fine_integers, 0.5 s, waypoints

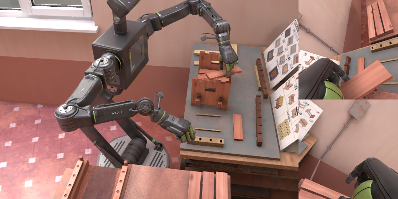R 492 -369 1041, 34 3 -94, 94 6 34, 17, tips 15 25 125, 15 69 126, 7 44 75, -10 40 66, -22 39 59. L 522 128 1047, 0 1 -100, -67 74 0, 25, tips 15 -19 124, 14 -73 125, 7 -45 62, -10 -42 56, -22 -41 51. Base. Camera 730 -1173 1972, -33 68 -65, 91 41 -4
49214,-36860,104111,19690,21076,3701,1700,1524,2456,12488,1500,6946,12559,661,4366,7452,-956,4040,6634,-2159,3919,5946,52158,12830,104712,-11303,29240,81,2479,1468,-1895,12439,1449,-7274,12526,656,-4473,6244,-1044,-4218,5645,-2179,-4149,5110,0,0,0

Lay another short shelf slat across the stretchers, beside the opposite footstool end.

49221,-36846,104088,19698,21080,3695,1677,1541,2475,12486,1444,6957,12550,656,4376,7473,-960,4015,6605,-2145,3919,5950,47167,17325,103686,-4705,31018,128,950,1522,-3255,12140,1625,-5895,12242,658,-4479,6243,-1066,-4239,5633,-2103,-4066,5157,-10,9,0
